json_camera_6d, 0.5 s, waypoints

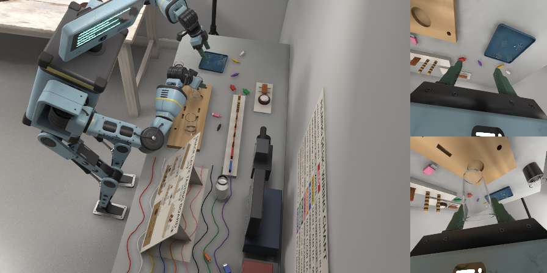R -33 -252 1859, 39 3 92, -78 -51 35, 57. L 5 -417 1968, 40 60 69, 16 -79 60, 72. Base. Camera 1492, 2 -59 -80
{"right": {"position": [-0.033, -0.252, 1.859], "rotation": [-0.484, 0.857, 0.178, -0.782, -0.514, 0.353], "gripper": 0.057}, "left": {"position": [0.005, -0.417, 1.968], "rotation": [-0.904, 0.130, 0.408, 0.155, -0.788, 0.595], "gripper": 0.072}, "base": [0.000, 0.000, 0.000]}

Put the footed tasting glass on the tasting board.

{"right": {"position": [-0.025, -0.244, 1.910], "rotation": [-0.488, 0.855, 0.178, -0.777, -0.518, 0.357], "gripper": 0.052}, "left": {"position": [0.021, -0.456, 2.008], "rotation": [-0.914, 0.111, 0.391, 0.156, -0.792, 0.591], "gripper": 0.072}, "base": [0.000, 0.000, 0.000]}
